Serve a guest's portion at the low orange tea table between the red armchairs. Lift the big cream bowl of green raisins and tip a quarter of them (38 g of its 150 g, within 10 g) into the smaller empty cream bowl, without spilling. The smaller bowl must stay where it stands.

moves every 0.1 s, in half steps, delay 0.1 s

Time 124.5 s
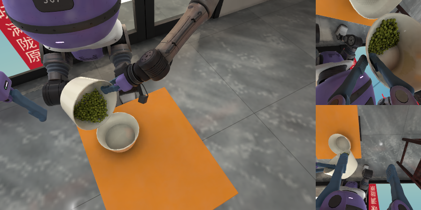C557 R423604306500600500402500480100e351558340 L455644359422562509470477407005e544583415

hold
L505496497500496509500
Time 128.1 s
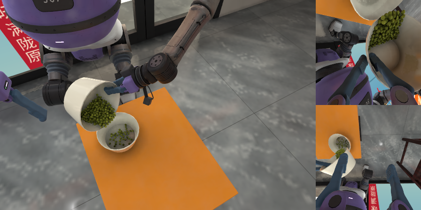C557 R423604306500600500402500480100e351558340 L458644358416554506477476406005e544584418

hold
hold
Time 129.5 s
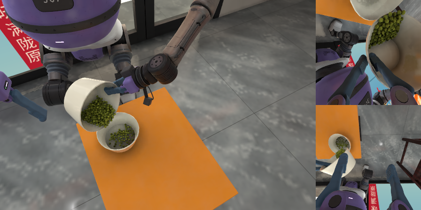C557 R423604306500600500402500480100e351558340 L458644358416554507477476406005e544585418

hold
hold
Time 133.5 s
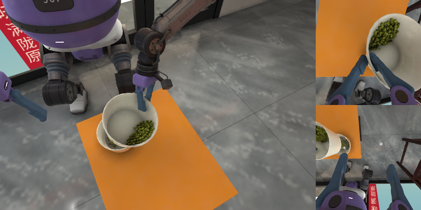C557 R423604306500600500402500480100e351558340 L492649341491590457451459423005e550571416

L593522453489496485500
L593522453489496485500
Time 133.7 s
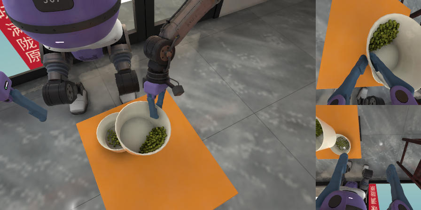C557 R423605306500600500402500480100e351558340 L505653334499589454449460424005e550570416

L589526455489496485500
L587530455488496484500
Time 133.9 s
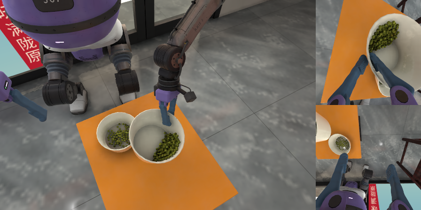C557 R423604306500600500402500480100e351558340 L515656329505587451448460425005e550571416

L587532455487496482500
L582532458487496482500e485518481
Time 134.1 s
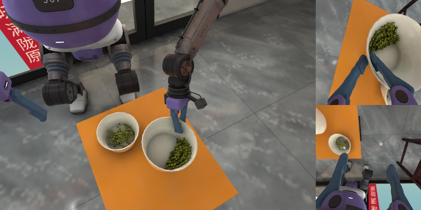C557 R423604306500600500402500480100e351558340 L525660324512584448446461425005e548573415

L563532469490496487500
L538530478492498493500
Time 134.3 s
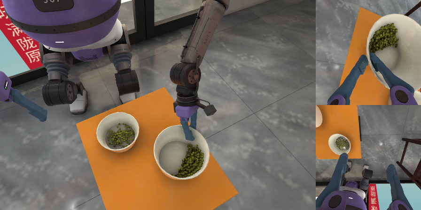C557 R423604306500600500402500480100e351558340 L532664320518582445445462426005e546574413

L517532490
L504528498
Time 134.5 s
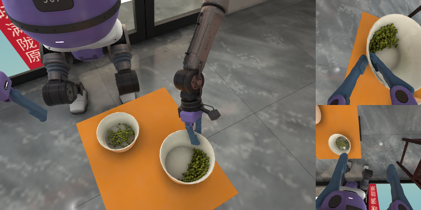C557 R423604306500600500402500480100e351558340 L535668318519581444445462426005e545577411

L498516501
hold
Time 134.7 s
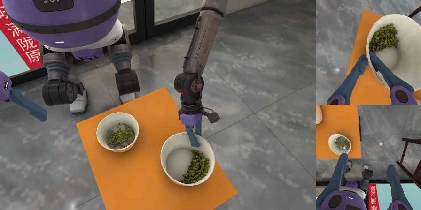C557 R423604306500600500402500480100e351558340 L535670318519581444444462426005e544578411

hold
hold
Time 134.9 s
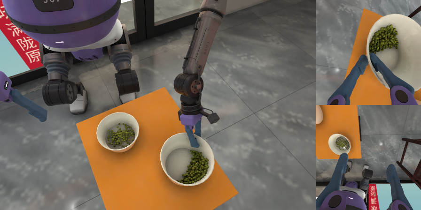C557 R423604306500600500402500480100e351558340 L535670319519581444444462426005e544578411

hold
L500496500497500499500
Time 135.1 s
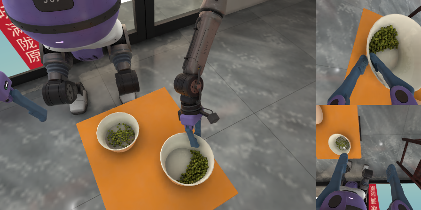C557 R423604306500600500402500480100e351558340 L535670319519581444445462426005e544578411

hold
hold
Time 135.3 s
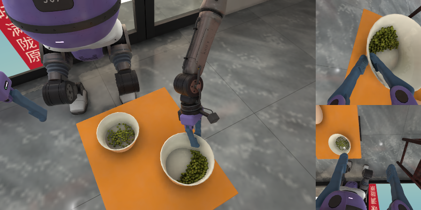C557 R423604306500600500402500480100e351558340 L535670319520581444444463426005e544578411

hold
hold
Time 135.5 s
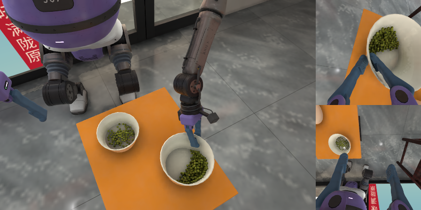C557 R423604306500600500402500480100e351558340 L535670319520581444444463426005e544578411

hold
hold
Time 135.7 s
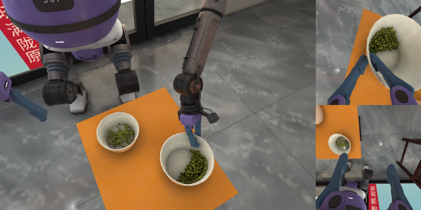C557 R423604306500600500402500480100e351558340 L535670319520581444444463426005e544578411

hold
hold
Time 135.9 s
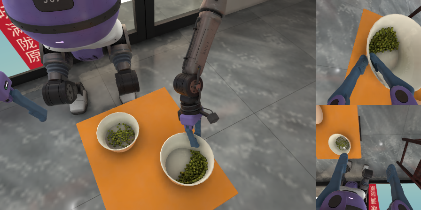C557 R423604306500600500402500480100e351558340 L535670319520581444444463426005e544578411

hold
L500500500500500500534
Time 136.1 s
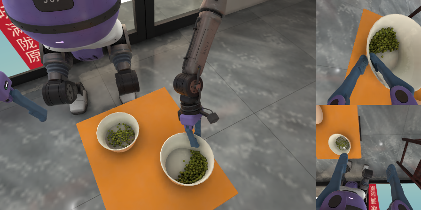C557 R423604306500600500402500480100e351558340 L535670319520581444444463426005e544578411

hold
hold
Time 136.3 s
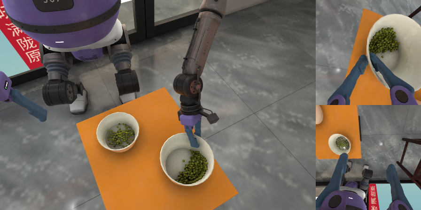C557 R423604306500600500402500480100e351558340 L535671318520581445444463426005e544578411

L498498501
hold
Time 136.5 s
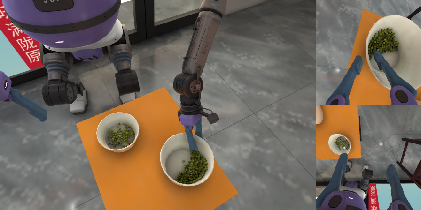C557 R423604306500600500402500480100e351558340 L535670318520581444444463426040e544578411

hold
L501498502
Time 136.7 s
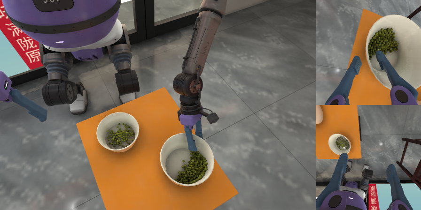C557 R423604306500600500402500480100e351558340 L535670318520581444444463426040e544578411

L504468505
L509432511500500500503
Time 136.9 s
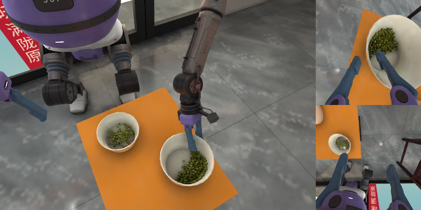C557 R423604306500600500402500480100e351558340 L535669319520581444444463426040e544578411

L514412516e536448530
L515410517500500500540e534444531
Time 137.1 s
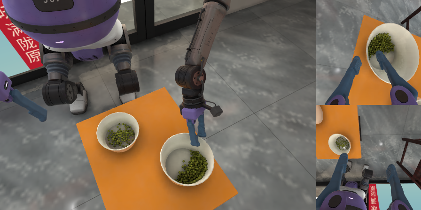C557 R423604306500600500402500480100e351558340 L536658321520581444444462426043e549571416

L517414523
L521416528500500500540
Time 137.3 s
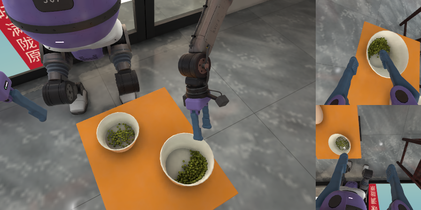C557 R423605306500600500402500480100e351558340 L538648323520581444444462426080e553566420

L528418531500500500520
L530424537
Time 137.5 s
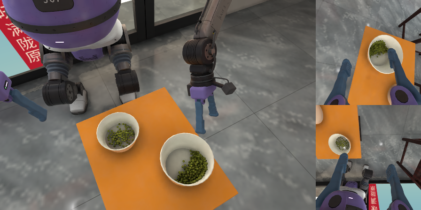C557 R423604306500600500402500480100e351558340 L540641326520580444444462426100e554563423

L521450528
L509482509
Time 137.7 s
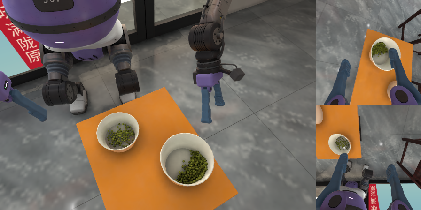C557 R423604306500600500402500480100e351558340 L543633330520580444444462426100e557559429

hold
hold
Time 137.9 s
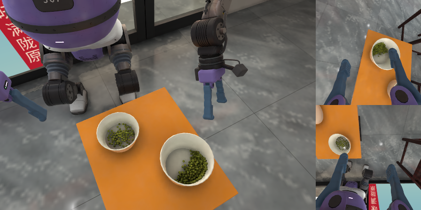C557 R423604306500600500402500480100e351558340 L544632330520581444444462426100e557558432

hold
L500500500
hold
L502500499
hold
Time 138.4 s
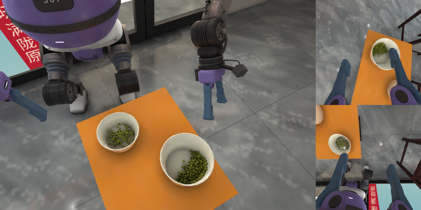C557 R423604306500600500402500480100e351558340 L544632330520581444444462426100e557558431

hold
hold
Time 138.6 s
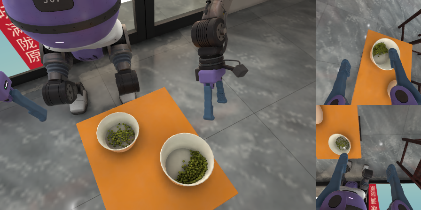C557 R423604306500600500402500480100e351558340 L544632330520581444444462426100e557558431

hold
hold
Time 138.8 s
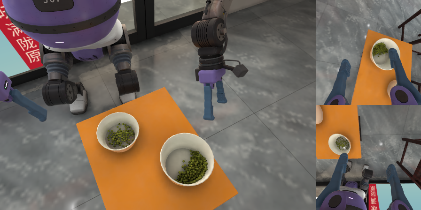C557 R423604306500600500402500480100e351558340 L544632330520581444444462426100e557558431

hold
hold
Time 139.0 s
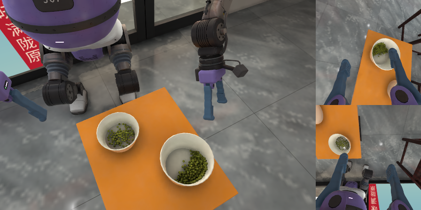C557 R423604306500600500402500480100e351558340 L544632330520581444444462426100e557558431

hold
hold
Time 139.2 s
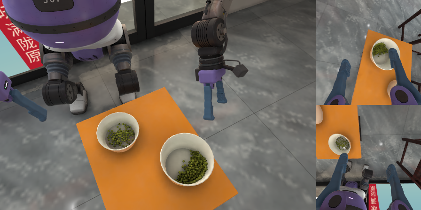C557 R423604306500600500402500480100e351558340 L544632330520581444444462426100e557558431

done
